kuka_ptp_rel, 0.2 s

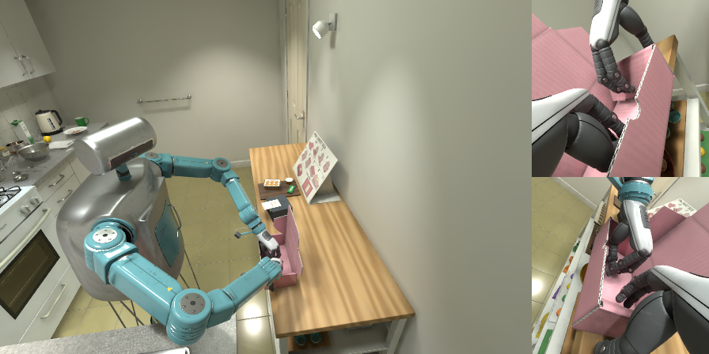R joints 77 42 -96 86 99 -35 -33, 513 -141 40, 2 4 -100, 40 92 4, 62, tips 15 9 124, 21 84 125, 4 87 125. L joints 77 20 -104 84 41 -29 48, 518 -24 15, 7 -14 -99, -70 70 -15, 0, tips 15 -47 117, 24 -51 126, 3 -44 122. Torso joints 361. Base. Camera 454 -798 911, 7 85 -52, 99 -12 -6

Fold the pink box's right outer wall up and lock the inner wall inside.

R: PTP_REL {A1 -1.33, A2 -1.41, A3 2.67, A4 -3.79, A5 5.57, A6 -6.60, A7 -12.52}
R: GRIP(60.6)
R: SET_middle({middle_x 0.0, middle_y -1.1, middle_z 0.1})
